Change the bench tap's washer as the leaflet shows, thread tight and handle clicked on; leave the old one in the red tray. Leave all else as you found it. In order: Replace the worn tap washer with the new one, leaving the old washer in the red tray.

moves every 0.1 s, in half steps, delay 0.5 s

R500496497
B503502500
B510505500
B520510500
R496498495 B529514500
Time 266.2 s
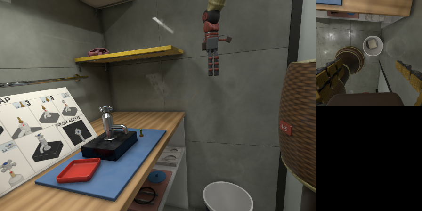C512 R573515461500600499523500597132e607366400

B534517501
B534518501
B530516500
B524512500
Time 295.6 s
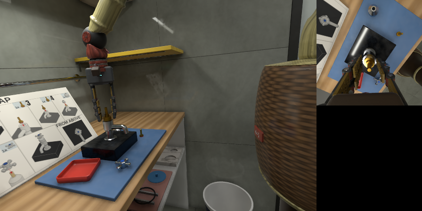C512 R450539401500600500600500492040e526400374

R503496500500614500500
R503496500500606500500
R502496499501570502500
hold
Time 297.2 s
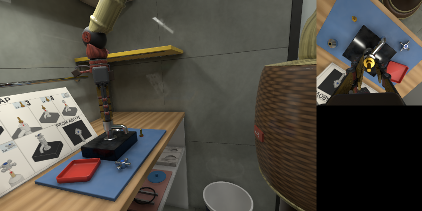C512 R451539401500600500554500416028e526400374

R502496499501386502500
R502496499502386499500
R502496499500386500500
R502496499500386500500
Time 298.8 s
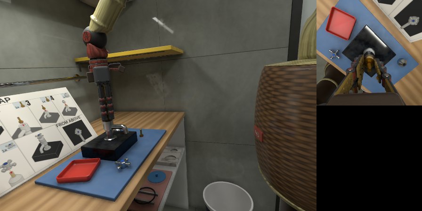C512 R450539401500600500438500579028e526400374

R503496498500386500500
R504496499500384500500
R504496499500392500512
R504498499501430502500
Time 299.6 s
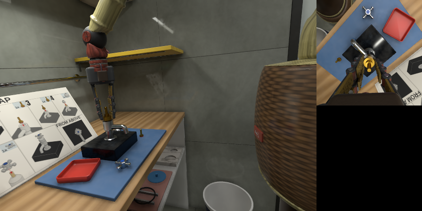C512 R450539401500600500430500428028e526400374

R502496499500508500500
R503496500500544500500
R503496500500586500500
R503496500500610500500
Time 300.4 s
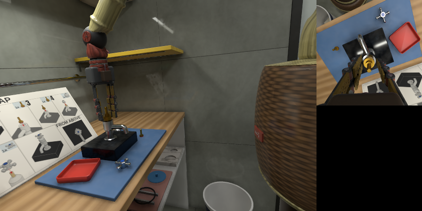C512 R451539401500600500419500441040e526399374

R503496500500614500500
R503496500500614500500
R503498500500614500500
R503498500500614500500
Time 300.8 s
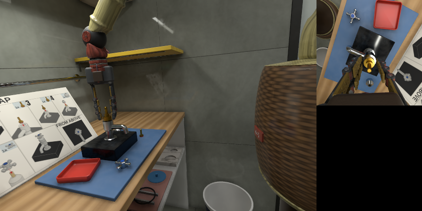C512 R450539400500600500402500518040e526399374

R503496500500614500500
R502496499498614501500
R502496499498614501500
R503496500498614501500
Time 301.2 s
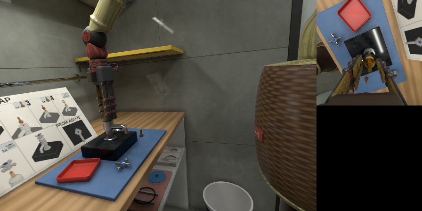C512 R451539401500600500437500578040e526399374

R503496500500614500500
R503496500500614500500
R503498500500614500500
R503496500498614501500
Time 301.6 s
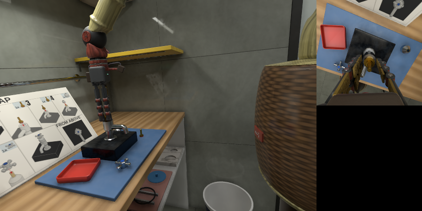C512 R451539400500600500523500597040e526399374

R503496500498614501500
R503496500498614501500
R503498500500614500500
R502498499500614500500
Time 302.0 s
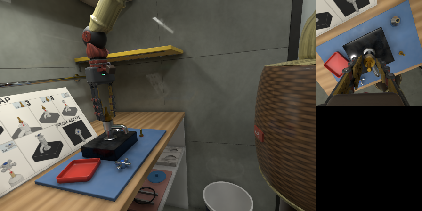C512 R450539401500600500580500559040e526399374

R502496499500614500500
R502496499498614501500
R503496500498614501481
R503496500500614500500
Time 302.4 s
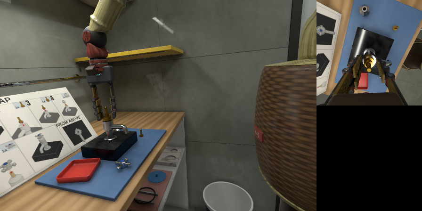C512 R451539401500600500599500483040e526400374

R503496500500608500500
R502496499500570500500
R504498499500528500500
hold
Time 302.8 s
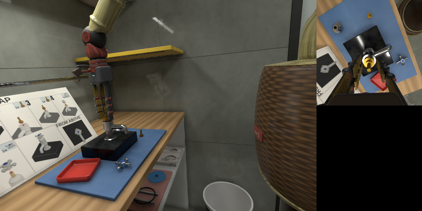C512 R450539401500600500556500417040e526400374

R503496500
hold
hold
R503496500501500502490
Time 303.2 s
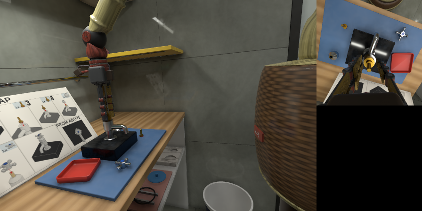C512 R450539401500600500497500400029e526400374

Re485506504
hold
R503496500500500500500
hold
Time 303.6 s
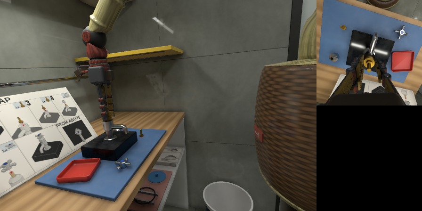C512 R450539401500600500498500400028e526400374

hold
R503496500500456500500
R503496500500410500500
R503496500502386499500
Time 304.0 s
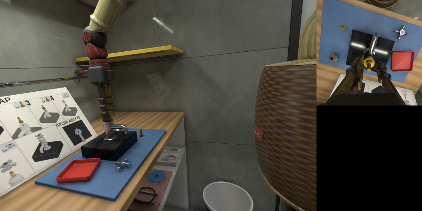C512 R450539401500600500498500400028e526399374

R503496500502386499500
R503496500500386500500
R503496500500386500500
R503496500501386502500
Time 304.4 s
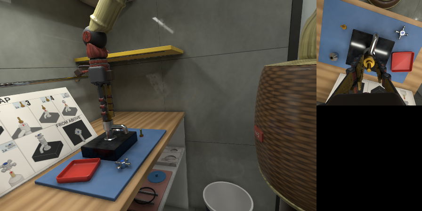C512 R450539401500600500517500401028e526399374

R502496499501386502500
R502496499502386499500
R502496499502386499500
R502496499500386500500
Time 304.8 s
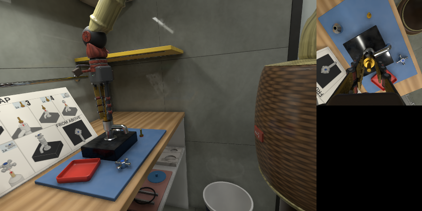C512 R451539401500600500583500444028e526399374

R502496499500386500500
R502496499500386500500
R502496499500386500500
R502496499502384499500
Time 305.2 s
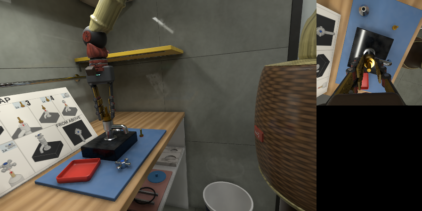C512 R451539401500600500598500521028e526399374

R502496499502384499500
R502496499503386500500
R503496498501386502500
R503496498501386502500
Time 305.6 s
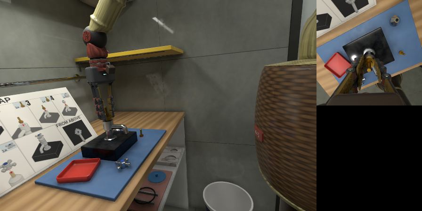C512 R451539401500600500552500585028e526399374

R503496498502386499500
R503496498503386500500
R503496498503386500500
R503496498501386502500
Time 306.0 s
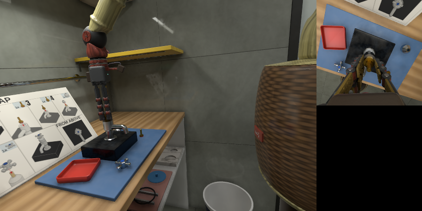C512 R450539401500600500465500593028e526399374

R503496498500386500500
R504496499500386500500
R504496499501386502500
R504496499501384502500
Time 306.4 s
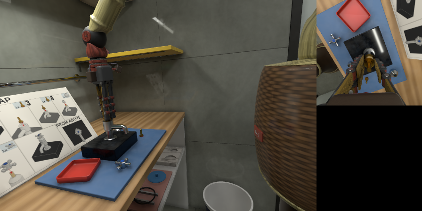C512 R450539401500600500412500548028e526399374

R504496499500392500512
R504496499500430500500
hold
hold
